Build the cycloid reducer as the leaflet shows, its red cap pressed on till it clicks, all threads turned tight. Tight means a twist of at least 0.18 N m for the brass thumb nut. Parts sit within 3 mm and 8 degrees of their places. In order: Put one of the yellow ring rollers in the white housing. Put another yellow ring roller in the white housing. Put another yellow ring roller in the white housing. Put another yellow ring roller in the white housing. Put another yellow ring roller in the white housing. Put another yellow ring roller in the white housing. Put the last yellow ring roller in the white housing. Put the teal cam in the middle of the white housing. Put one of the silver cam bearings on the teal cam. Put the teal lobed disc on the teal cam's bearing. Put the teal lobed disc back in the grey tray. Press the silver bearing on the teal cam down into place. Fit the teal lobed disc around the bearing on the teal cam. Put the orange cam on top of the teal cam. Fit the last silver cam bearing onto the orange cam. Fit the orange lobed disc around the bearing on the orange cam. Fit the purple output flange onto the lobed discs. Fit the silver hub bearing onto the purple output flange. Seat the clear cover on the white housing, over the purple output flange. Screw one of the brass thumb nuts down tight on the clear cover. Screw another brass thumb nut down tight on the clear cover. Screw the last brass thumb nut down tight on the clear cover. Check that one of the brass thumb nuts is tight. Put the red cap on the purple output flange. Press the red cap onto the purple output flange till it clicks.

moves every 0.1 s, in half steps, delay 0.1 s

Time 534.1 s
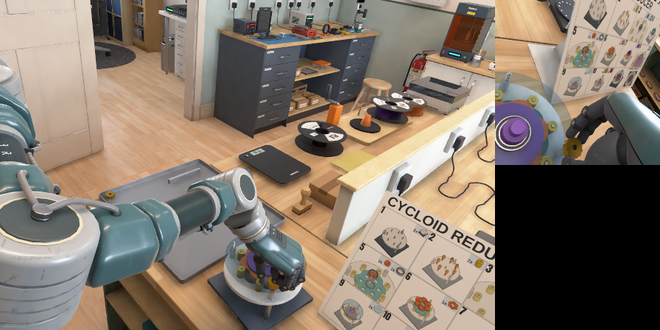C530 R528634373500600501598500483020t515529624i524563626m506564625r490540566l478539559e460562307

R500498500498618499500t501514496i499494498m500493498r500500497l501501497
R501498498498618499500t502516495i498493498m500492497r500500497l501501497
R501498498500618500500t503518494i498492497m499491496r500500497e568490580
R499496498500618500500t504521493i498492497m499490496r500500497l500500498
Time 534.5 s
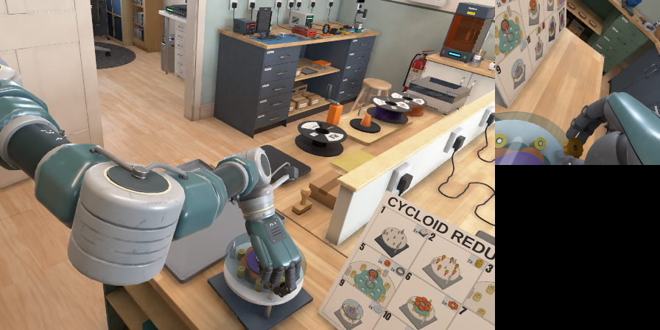C530 R529634373500600500554500416018t514529624i524561625m506563625r490540562l479540555e476561322

R499496498500618500500i498491497r500500497l500500498
R499496498499618502500t504521493l500500498
R499496498500618500500r500501498l500501498e529500550
R496496499500618500500
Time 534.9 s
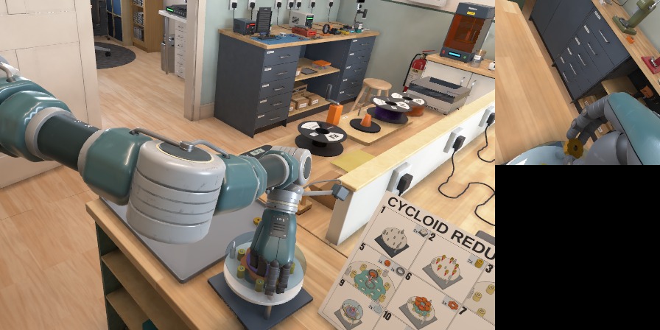C530 R529634373499600500474500403017t514530624i523561625m506563625r490540558l479540552e485561336

R496496499501618498500
R496498499502618499500r499501499l500501499
R496496499502616499500
R496496499502616499500
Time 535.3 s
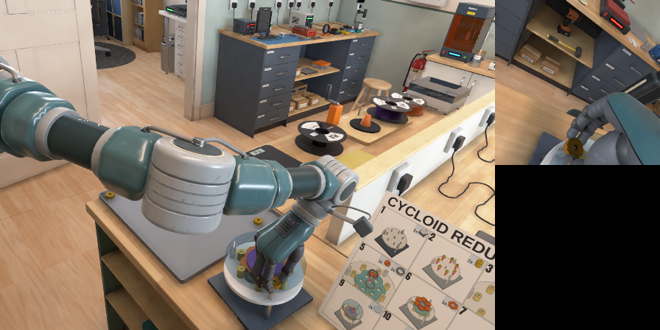C530 R528634373500600500411500454017t514530624i523562625m506563625r490541557l478541551e488562341

R496498499502618499500r500501499
R496498501501618498500
R496498501501618498500
R496498501501616498500
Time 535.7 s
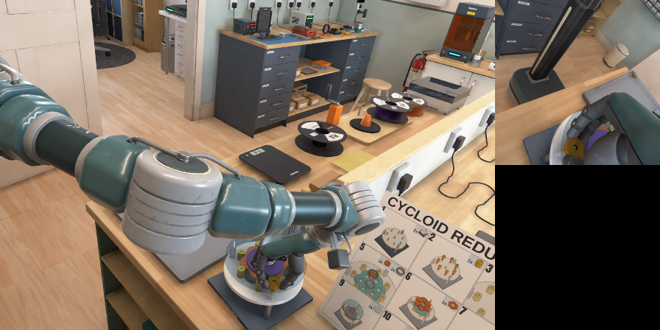C530 R528634373500600500406500535017t515530624i524562625m506563625r490542556l478541551e484563334

R498498501502616499500
R498500501502616499500
R497498503501614498500
R497498503500598500500t502517494i499491497m500491496r500501499
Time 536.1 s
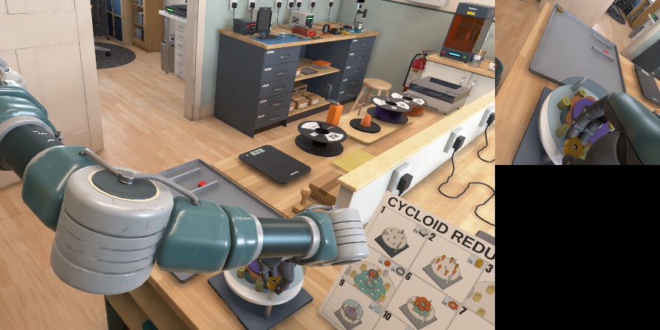C530 R528634373500600500463500593017t515530624i524562625m506563625r490542556l478541551e473561319

R497498503502578501500t502514496i499493498m500493497
R498498501502554499500
R498498501501534498500
hold
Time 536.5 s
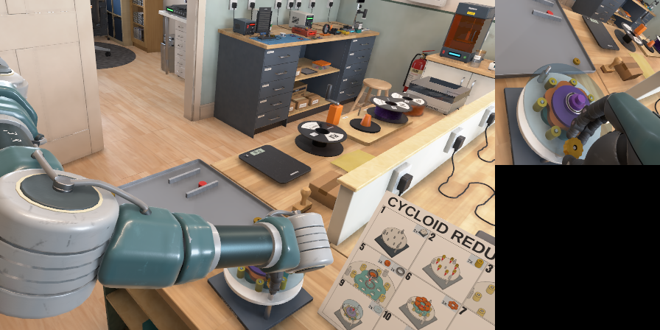C530 R528634373500600500512500599018t515530624i524562625m506563625r490543556l478541551e463557309

R498498501500504500500
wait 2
Rt501508498i499497499m500497499
Rt501500500i500499500m500499500
R498498501500496500500t500499500i500501500m500501500
R498500501500488500500t500499500i500502500m500502500
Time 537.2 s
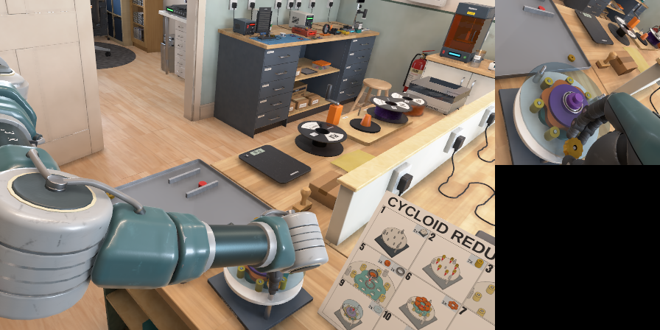C530 R528634373500600500516500599019t515529624i524562625m506563625r490543556l478541551e462556309

R498500501500468500500t500498500i500503500m500502500
R498498501500446500500t500498500i500503500m500503500
R498498499498418499500t500495500i500506500m500505500r500498504l500499503
R498498499498398499500t500497500
